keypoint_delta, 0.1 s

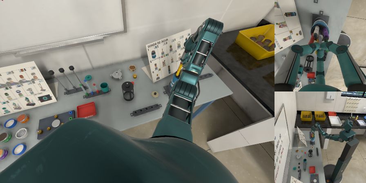R 285 480 512, 1 100 0, -7 0 -100, 3, tips 0 -10 152, 8 5 152, -9 5 151. Base. Head 43 57. Camera 1594, 0 84 54, 100 0 0

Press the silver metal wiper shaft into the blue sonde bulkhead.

R502500503498500491498500500t500508496i490494494m509493495
